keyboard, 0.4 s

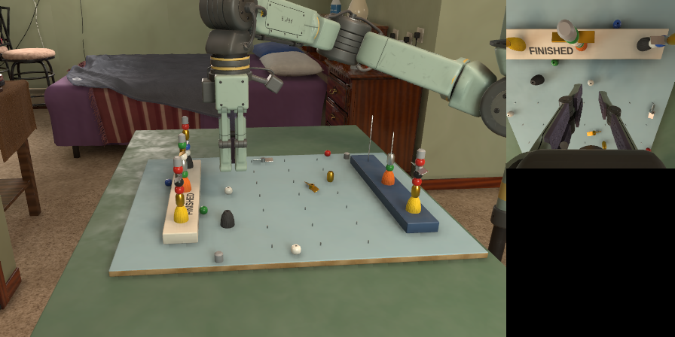R -35 275 752, 1 100 0, -8 0 100, 27. Base. Camera 355, 0 37 93, 100 0 0

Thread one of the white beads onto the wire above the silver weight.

> a7 f14
